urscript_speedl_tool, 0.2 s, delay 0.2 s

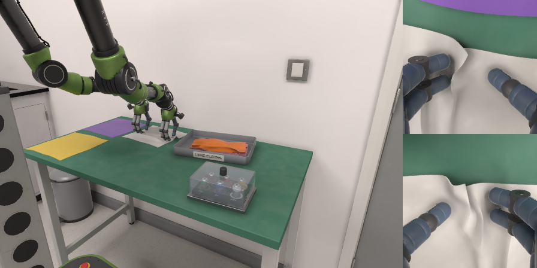R -153 451 1193, 0 100 0, -49 0 -87, 38, tips 0 -28 145, 12 27 147, -12 27 147. L -309 452 1298, 0 100 -1, 49 1 87, 37, tips 0 27 145, 12 -28 146, -12 -27 146. Base. Camera 469, 0 35 94, 100 0 0

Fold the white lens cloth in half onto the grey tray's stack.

speedl(in_tool([0.000, 0.000, 0.000, 0.00, 0.00, 0.00]), a=5) # right
rq_move(218) # right
set_thumb([0.000, 0.008, 0.001]) # right
set_index([0.000, -0.010, 0.000]) # right
set_middle([0.000, -0.005, 0.001]) # right
speedl(in_tool([0.000, 0.000, 0.000, 0.00, 0.00, 0.00]), a=5) # left
rq_move(224) # left
set_thumb([0.000, -0.017, -0.005]) # left
set_index([0.000, 0.019, -0.005]) # left
set_middle([0.000, 0.014, -0.005]) # left
set_base([0.000, 0.000, 0.00])
